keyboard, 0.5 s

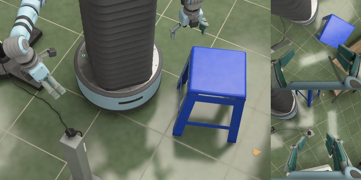R -274 1239 764, 35 94 -4, 53 -23 -81, 64. L 226 1370 1101, 0 100 0, 95 0 30, 120. Camera 2172, 1 86 52, 100 -1 0

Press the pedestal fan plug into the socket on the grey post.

R> f54 L> f53
